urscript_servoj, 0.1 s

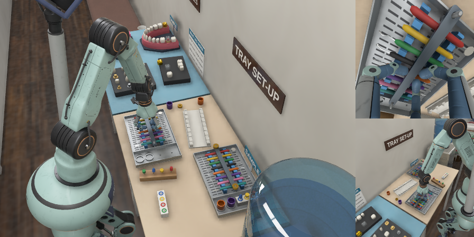R joints -46 23 130 -25 21 62, 252 267 29, 7 -1 -100, 99 12 6, 22, tips 0 -23 132, 13 11 129, -13 11 129. Torso joints 272. Base. Camera 212 -934 1168, 10 73 -67, 99 -16 -2
servoj([-0.8035, 0.4051, 2.2629, -0.4373, 0.3669, 1.0876])
rq_move(215)
set_thumb([0.000, -0.023, 0.132])
set_index([0.013, 0.011, 0.129])
set_middle([-0.013, 0.011, 0.129])
set_torso([0.272])
set_base([0.000, 0.000, 0.0000])

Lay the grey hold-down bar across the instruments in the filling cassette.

rq_move(189)
set_thumb([0.000, -0.027, 0.133])
set_index([0.022, 0.014, 0.132])
set_middle([-0.022, 0.014, 0.132])
